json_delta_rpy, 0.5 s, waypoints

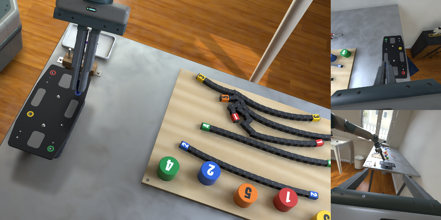R 596 -64 243, 65 70 -30, 75 -65 12, 128. L 903 297 81, 51 -27 -82, -48 -88 0, 4. Camera 1411 152 839, -45 32 -83, 31 93 19

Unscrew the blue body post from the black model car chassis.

{"right": {"position": {"x": 0.5, "y": 0.0, "z": -0.3}}, "left": {"position": {"x": 0.1, "y": -0.7, "z": 0.6}, "rotation": {"roll": -0.2, "pitch": 0.1, "yaw": 26.0}, "grip": 0.00}}
